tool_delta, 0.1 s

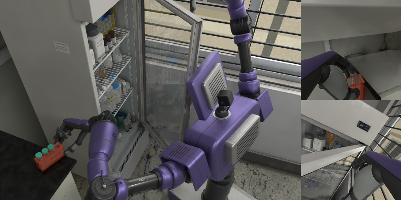R 159 753 1539, -20 98 -9, -82 -11 56, 168, tips 26 -19 216, 37 182 218, 7 183 219, -22 184 213, -49 181 180. L -518 1340 977, -63 54 -56, 66 0 -75, 65, tips 27 -37 218, 42 -128 219, 11 -128 219, -17 -71 115, -38 -68 104. Camera 1393, 0 70 71, 100 0 0

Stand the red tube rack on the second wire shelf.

R500500500t500500500i500500500m500500500r500500500l500500500 L500500500500500500478t500487500i500512500m500512500r500500500l501500500
